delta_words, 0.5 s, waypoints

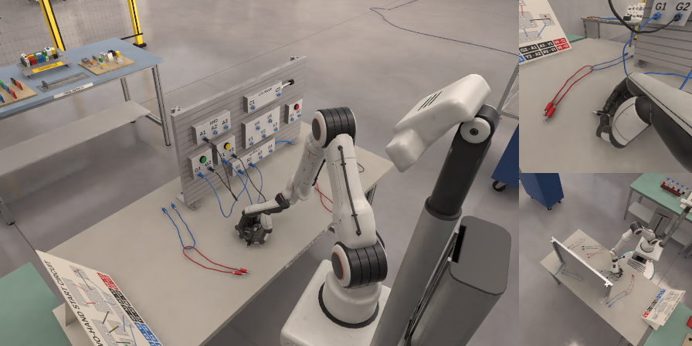R -29 1095 941, -22 83 -50, -92 0 40, 0, tips 25 51 154, 27 78 156, 9 61 101, -14 57 90, -30 56 81. Base. Camera 1093, 0 63 78, 100 -1 0

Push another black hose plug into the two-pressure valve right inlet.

R up 26 tipaway 0 open 1t500505498i501496498m500500492r500501492l500502494
